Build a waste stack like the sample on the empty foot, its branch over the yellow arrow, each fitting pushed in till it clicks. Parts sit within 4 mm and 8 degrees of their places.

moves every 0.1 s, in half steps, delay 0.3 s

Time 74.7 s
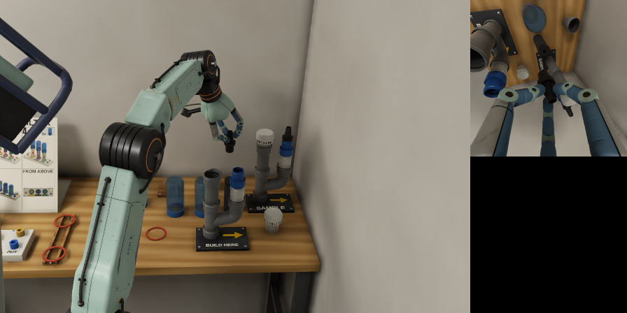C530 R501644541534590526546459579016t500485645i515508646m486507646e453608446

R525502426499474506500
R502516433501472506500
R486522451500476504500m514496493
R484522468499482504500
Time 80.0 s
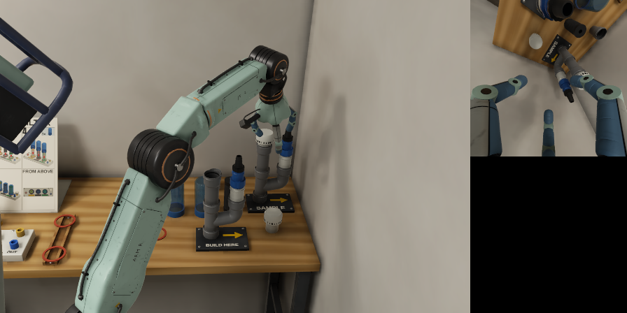C530 R533640526519592535487467594078t500453646i540524647m459523647e467611443

R504602501496488497500
R502602500498488496500
R500598498498488496500
R500598498498490498500
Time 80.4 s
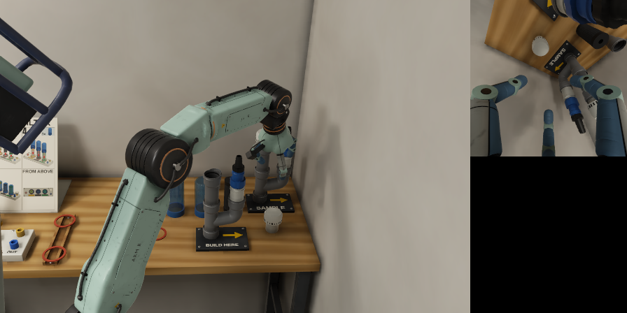C530 R536662527518592534477470593078t500453646i540524647m459523647e466610443

R500586500498492498500
R500572500498492498500
R500550500498494498500
R500534498498496498500
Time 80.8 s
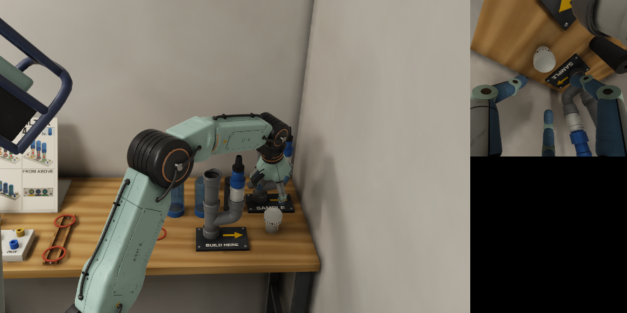C530 R536684527517593534469472591078t500453646i540524647m459523647e467611444

R500516500
hold
hold
hold
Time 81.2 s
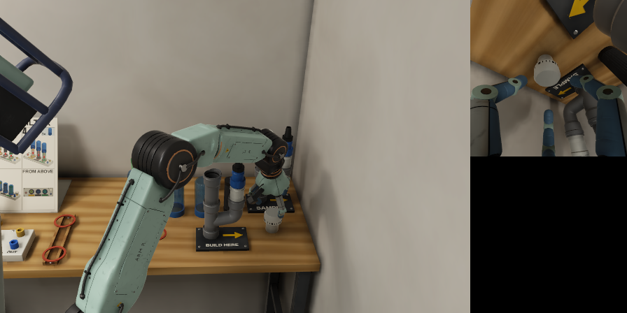C530 R536694527517593533465474590078t500453646i540524647m459523647e468613446

R504514503
R507530509
R507544507
R502548504
R500544500
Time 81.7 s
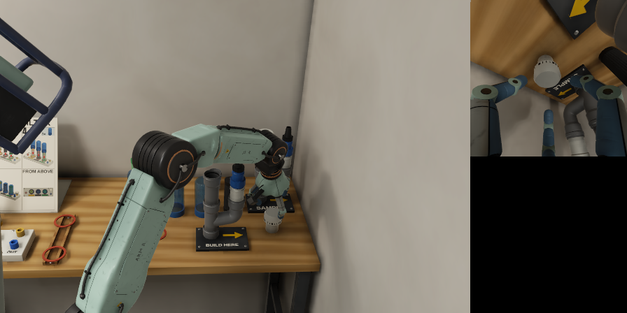C530 R537695527517593533465474590078t500453646i540524647m459523647e469613446

R500532500
R500518498
R500506500
hold
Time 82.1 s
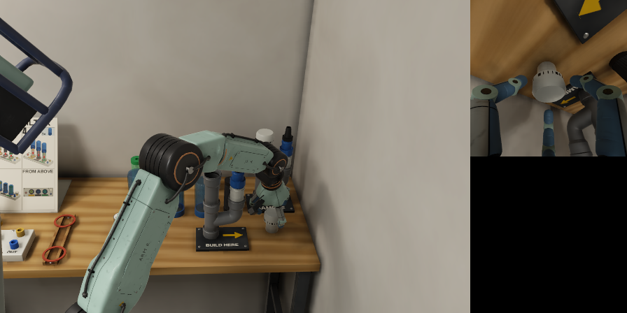C530 R537705529516593533465474590078t500453646i540524647m459523647e471616449

hold
Rt500505500i496497500m504498500
hold
Rt500505500i496497500m504498500
Rt500505500i496497500m505497500
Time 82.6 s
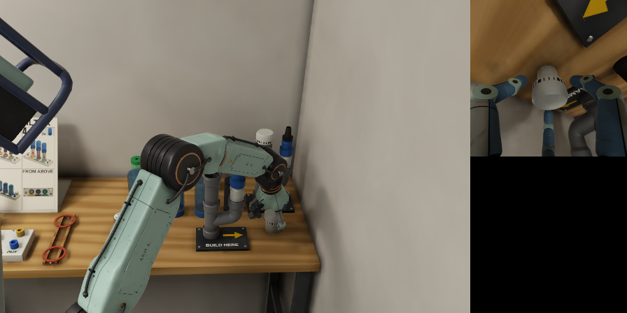C530 R537707529516593533465474590078t500453646i540524647m459523647e472617450

Rt500505500i496497500m505497500
Rt500505500i496498500m505497500
Rt500505500i495498500m505497500
Rt500505500i495498500m505497500
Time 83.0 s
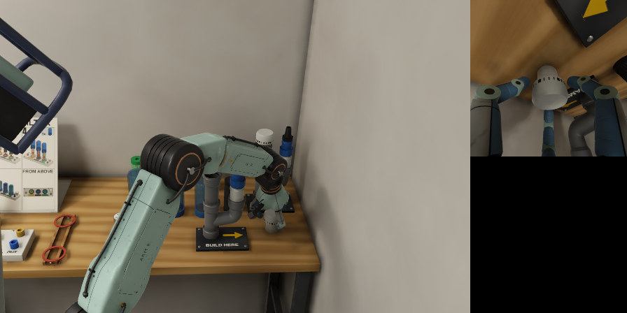C530 R537707529516593533465474590068t500459646i536521647m463521647e472617450

Rt500505500i495497500m505497500
Rt500499500i500499500m505497500
Rt500502500i496497499m504498499
Rt500507498i490494497m509495497
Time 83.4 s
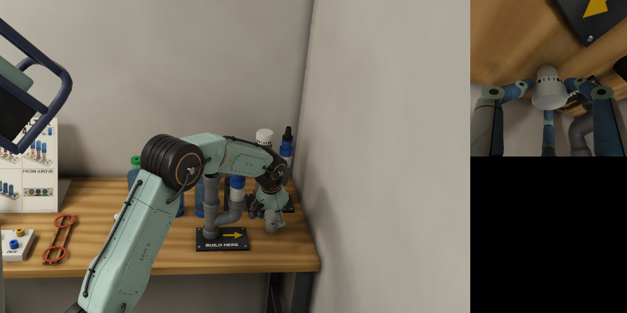C530 R537707529516593533465474590056t500464647i532519647m469518647e472617450

Rt500513497i485491495m513493495
Rt500512496i484491495m513492495
R500494500
R500480500i485491495
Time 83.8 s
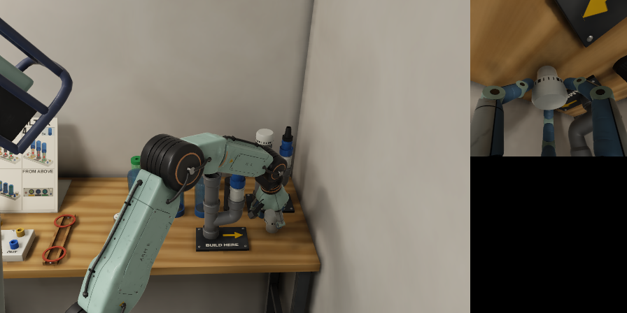C530 R537707529516593533465474590054t500465647i531518647m471516647e472617450

R502458500
R500440500
R500424500500498502500
R500408502
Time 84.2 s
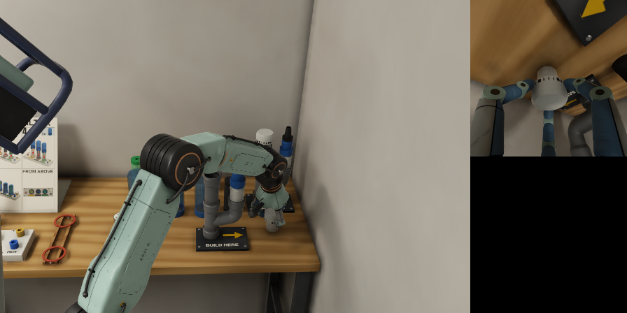C530 R537705529516593533465474590052t500466646i530518647m472516646e471616449

R500398502500498500500
R500398502500498500500
R498398500500496500500
R494400499
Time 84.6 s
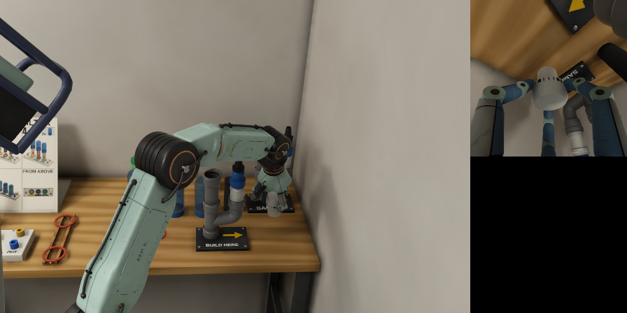C530 R538689528516593533465474590052t500466646i530518647m472516646e469613446

R486400498
R477400495500498502500
R469406492
R460408489
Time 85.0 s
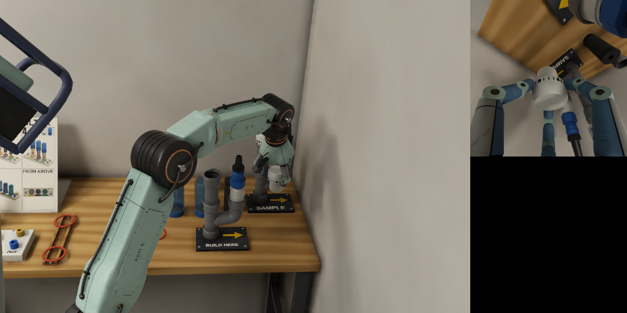C530 R537666528515593533463474589052t500466646i530518647m472516646e468612444

R450412486500498500500
R442418485i486490495m512493496
R433424482
R427432481498500500500
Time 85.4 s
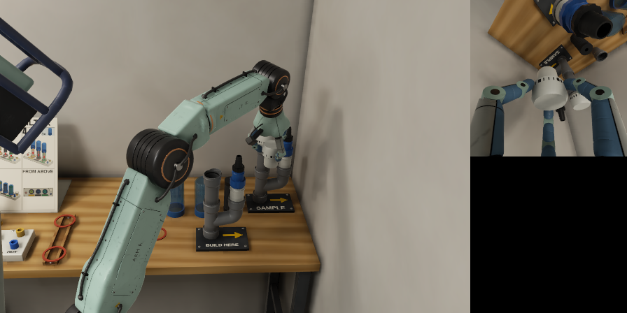C530 R530645526514593534462474589052t500466646i530518647m472516646e466610443

R421438478
R416450476
R412474475
R412510477
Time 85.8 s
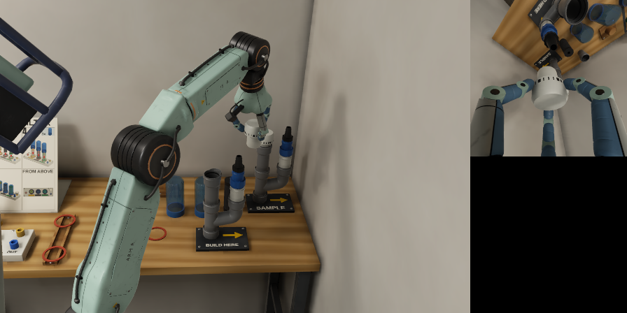C530 R516628522515593533462474589052t500466646i530518647m472516646e459606439

R429546481
R454574486
R477584493500500500500
R489580495
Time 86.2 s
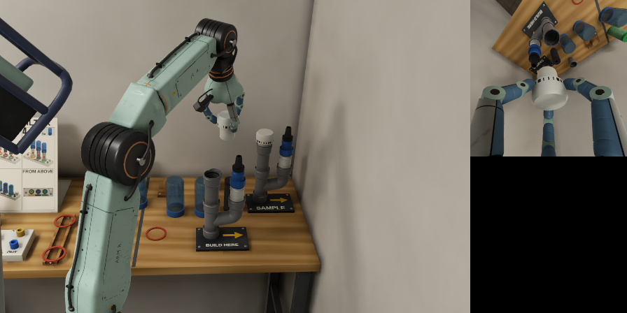C530 R497623517515593533462474589052t500466646i530518647m472516646e448600428

R496562499
R500542498
R500526500
hold
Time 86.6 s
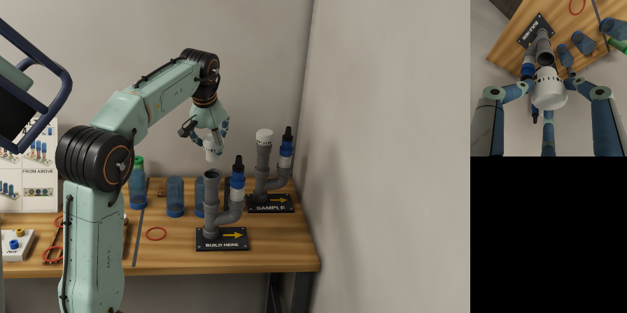C530 R490640515515593534462474589052t500466646i530518647m472516646e443597418

hold
hold
R500510500496502502500
R502520502494502503500
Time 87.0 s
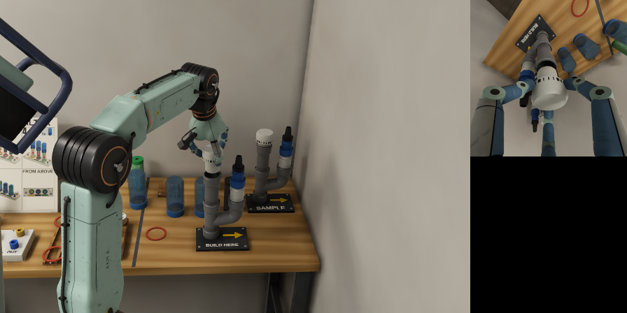C530 R490646515515593534462474589052t500466646i530518647m472516646e442597417

R502522504496500502500
R500520502
R500522498
R500526498
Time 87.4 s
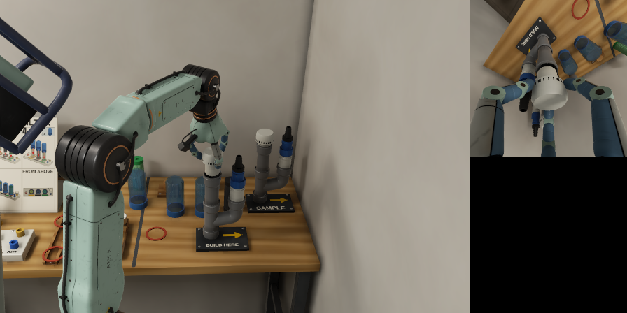C530 R491649515514594531463476590052t500466646i530518647m472516646e443598419

R500526500
R500522500
R500512500
hold
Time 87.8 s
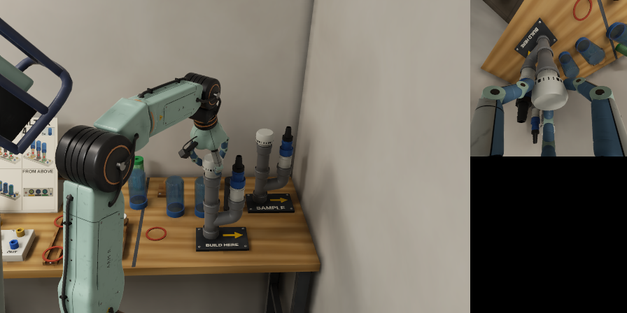C530 R491655515513594531463476590052t500466646i530518647m472516646e443598419

hold
R500502500t500506499i493495498m506496499
Rt500499500i499500500m501500500
Rt500498500i502501500m498501500
Rt500496500i504502500m496502500
Rt500495500i505502500m493504500
Rt500495500
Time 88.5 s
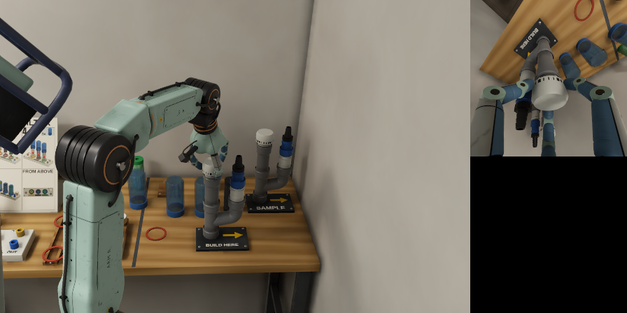C530 R490657515514594531462476589054t500465646i531518647m471516647e443598419

Rt500498500i501501500m496502500
Rm499501500
R500490500496500502500
R500474500490500503500
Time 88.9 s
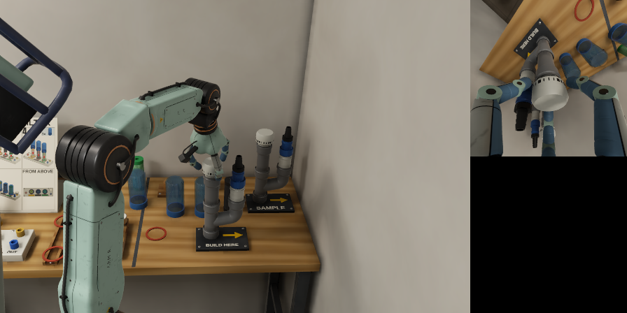C530 R491657515513594531462476590065t500460646i536520647m465520647e443598419

R500460504485500506500
R501452506479500509500
R500462504481498508500t500512500i490494500m510494500
R500482502487498506500i489494500
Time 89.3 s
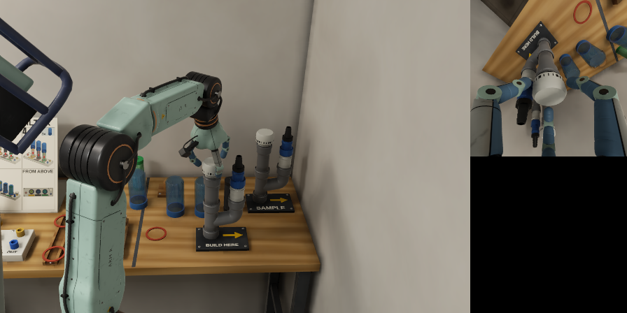C530 R490653515512596526463480591065t500460646i535521647m465520647e444598421

R500494500491500505500t500512500i489494500m511494500
R500498502492500503500t500512500i489493500m511494500
R500500502492500503500t500511500i490494500m511494500
R500500502494500503500t500503499i495497498m505497498
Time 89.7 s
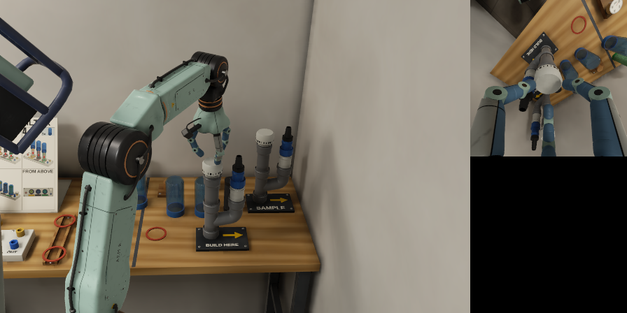C530 R490647516506599514463489592047t500470647i527516647m473516647e449601430

R502500502494500503500t500504500i496497500m504498500
R500502500492500503500t500503499i495497498m504497498
R500504500494500503500t500508497i491495496m509495496
R500504500494500503500t500501499i498499499m502499499
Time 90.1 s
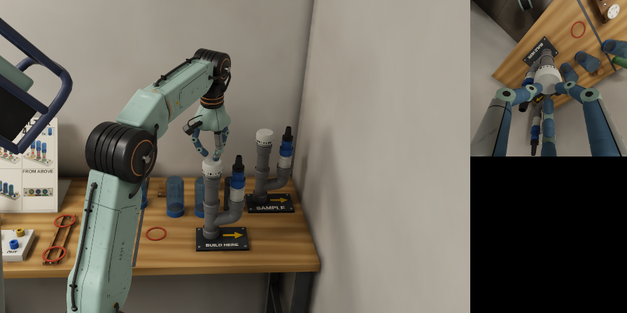C530 R490646516504599510464493593025t500479646i518510646m483510646e451602434

R500502502494500503500t500503499i495497498m505497498
R500504502494500503500t500498502i502501502m498501502
R500506500494500503500t500503500i496498499m503498499
R500506500t500497502i504503503m496502503
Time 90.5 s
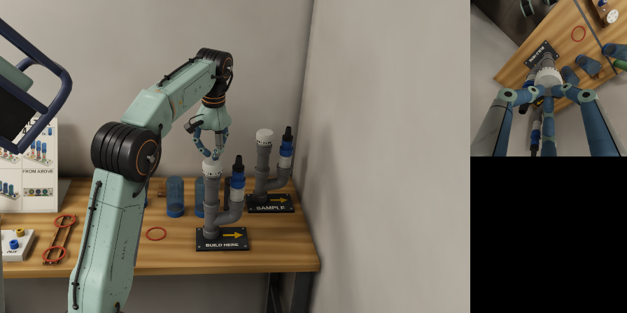C530 R490647516502600505464496593014t500484644i512507644m488507644e452604437

R500506502496500500500i504502502
R500508500t500497501
R500510500498500502500
R500514500
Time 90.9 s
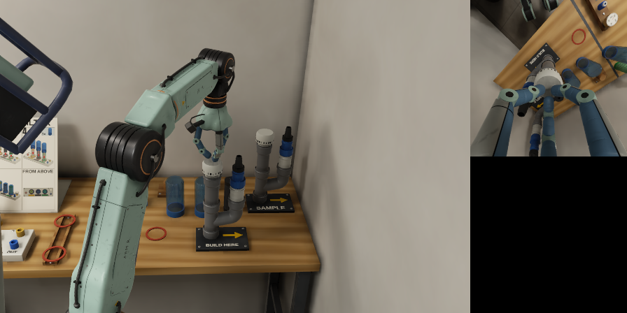C530 R490648516501600501464499593014t500484646i512507645m488507645e453605439

R500518500500500500500
R500526500m499501500
R500534502
R500540502m499501501
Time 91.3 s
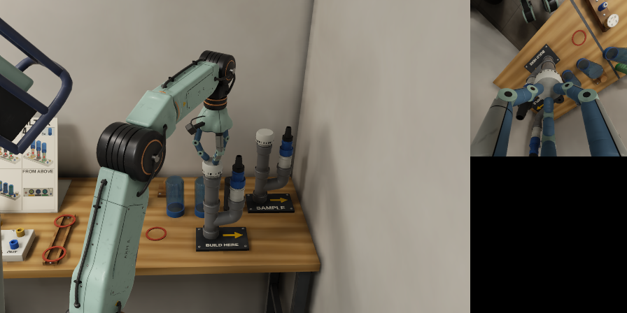C530 R490650516500600500464500593019t500482646i515509646m485508646e454605440

R500542502m499500501
Rt500503499i495496498m505496498
R500542504t500507498i490493496m510493496
Rt500508497i487491494m512492494
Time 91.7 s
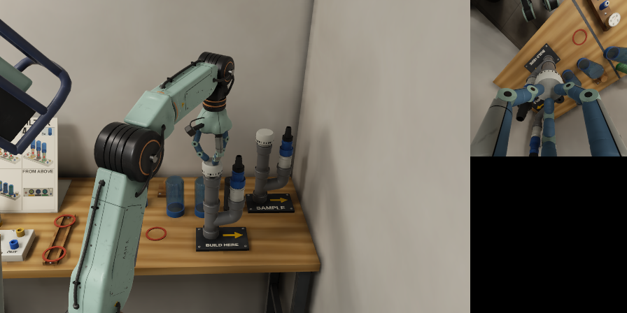C530 R490650515501600501464499593020t500483645i515510645m485510645e453605439

Ri491493496
R497528510t500500501i499498499m501499499
R496512515t500484506i514508505m486508505
R496488513502500502500t500468506i530517506m471518506
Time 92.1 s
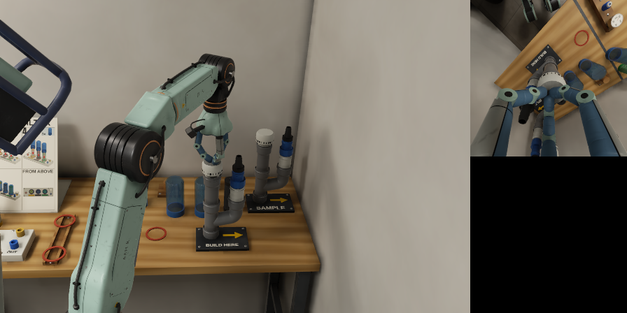C530 R491651514501600500464501593002t500489641i506504641m493504641e453605439

R497460508508500499500t500465505i533520505m467519505
R492440483515500494500t500472502i526515502m474516502
R480438452525500489500t500488500i513508500m487508500
R469450431531500486500t500497500
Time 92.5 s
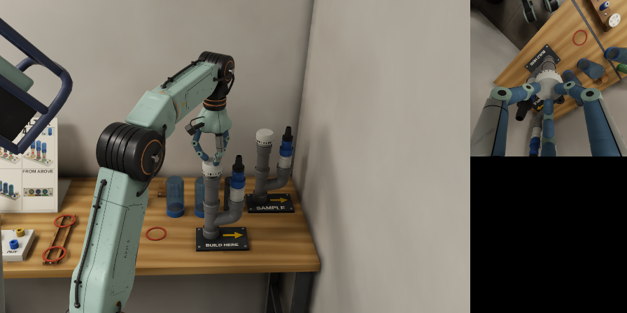C530 R490649516501600500464500593040t500469646i523513646m477513646e454606440

R464456420532500486500m499500500
R461460414532500486500
R461466416532500486500
R464478426531500486500
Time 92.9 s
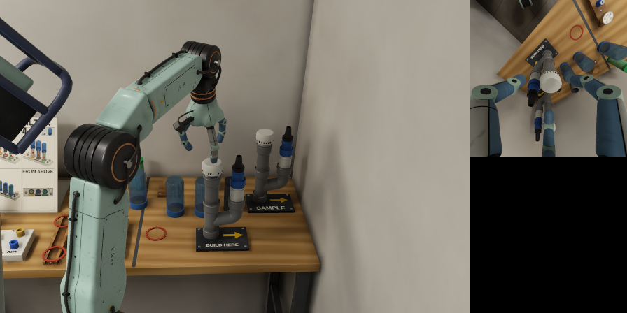C530 R486637506509598519463485592081t500451647i541524647m459524647e445599423

R473490443523500489500
R483502462517500492500
R491512479513500494500
R497512490508500497500
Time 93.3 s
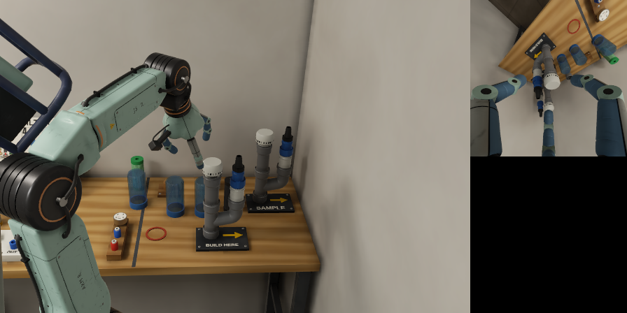C530 R478631489519589542460468586081t500451647i542524647m459524647e428597392

R500506498
hold
hold
hold
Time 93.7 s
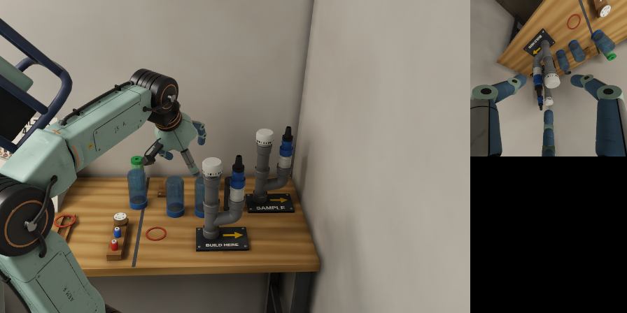C530 R476632485522584550459462583081t500451647i542524647m459524647e421600381

hold
hold
hold
hold
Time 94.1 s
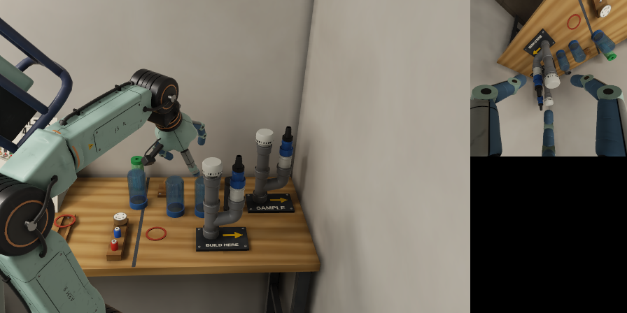C530 R476632485522584550459462583081t500451647i542524647m459524647e421600381

hold
hold
hold
hold
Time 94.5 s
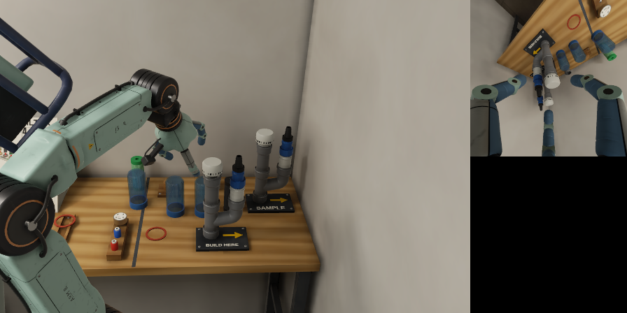C530 R476632485522584549459462583081t500451647i542524647m459524647e421600381

done
